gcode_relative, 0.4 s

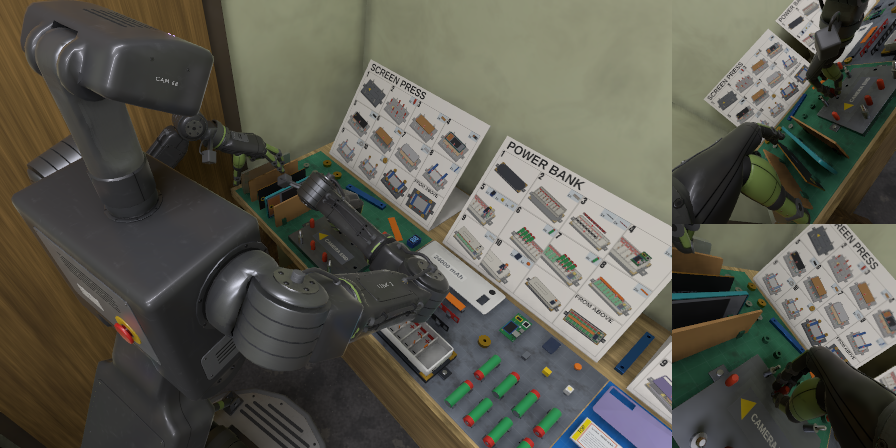R 488 16 45, 2 -5 -100, 100 9 1, 2, tips 16 37 124, 24 52 126, 6 55 125, -10 43 56, -22 42 51. L 446 242 120, 16 -4 -99, -81 56 -15, 96, tips 15 12 123, 23 -106 124, 6 -106 125, -10 -40 66, -21 -39 60. Base. Camera -160 -441 862, 56 41 -72, 60 -80 1

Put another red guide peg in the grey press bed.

T1 G91 G1 X0.0 Y-0.7 Z-5.2 A-1.0 B-0.8 C0.0 S0.0
